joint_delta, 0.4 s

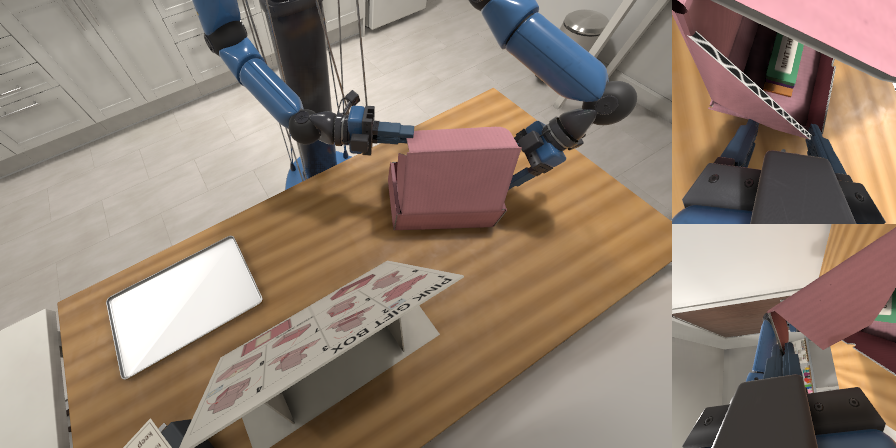R joints -10 -18 101 100 -41 -14, 452 -6 206, 64 76 3, 5 0 -100, 5. L joints 8 40 39 27 -98 -123, 580 186 87, -25 -49 -84, -91 41 3, 67. Torso joints 786. Base. Camera 811 -344 692, -45 19 -87, 49 87 -6

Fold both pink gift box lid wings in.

R495500482520493459495 L500497499504512489502 T499 B500500500
